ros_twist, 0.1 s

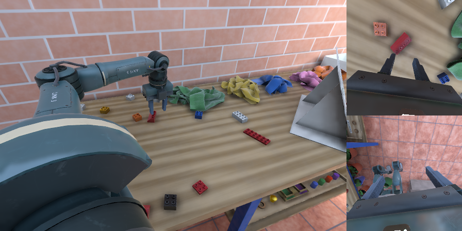R 330 -301 278, 0 0 -100, 0 -100 0, 110. L 387 600 61, 1 12 -99, 99 -13 0, 47. Base. Head 54 34. Camera 81 71 446, 49 67 -57, 81 -59 0

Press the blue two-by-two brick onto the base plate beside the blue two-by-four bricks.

right_twist: {linear: {x: 0.000, y: 0.000, z: 0.000}, angular: {x: 0.00, y: 0.00, z: 0.00}}
right_gripper: {position: 0.110}
left_twist: {linear: {x: 0.163, y: -0.085, z: 0.001}, angular: {x: -0.07, y: 0.02, z: -0.68}}
left_gripper: {position: 0.047}
cmd_vel: {linear: {x: 0.000, y: 0.000}, angular: {z: 0.00}}
head: {pan: 0.00, tilt: 0.00}
